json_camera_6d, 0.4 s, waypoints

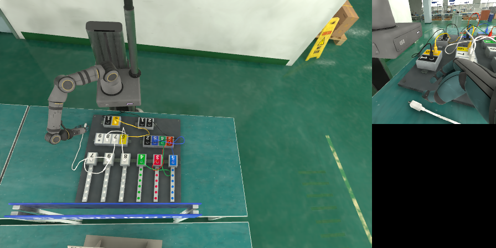R -663 13 1373, -9 -33 94, 99 9 13, 11, tips 12 22 104, 13 56 105, 6 36 62. Base. Camera 1366, 15 -46 -88
{"arm": {"position": [-0.663, 0.013, 1.373], "rotation": [0.127, -0.939, -0.319, 0.988, 0.090, 0.128], "gripper": 0.011, "thumb": [0.012, 0.022, 0.104], "index": [0.013, 0.056, 0.105], "middle": [0.006, 0.036, 0.062]}, "base": [0.000, 0.000, 0.000]}

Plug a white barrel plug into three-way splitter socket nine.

{"arm": {"position": [-0.689, 0.017, 1.427], "rotation": [0.163, -0.935, -0.316, 0.985, 0.138, 0.102], "gripper": 0.011, "thumb": [0.013, 0.022, 0.104], "index": [0.013, 0.057, 0.106], "middle": [0.006, 0.036, 0.062]}, "base": [0.000, 0.000, 0.000]}
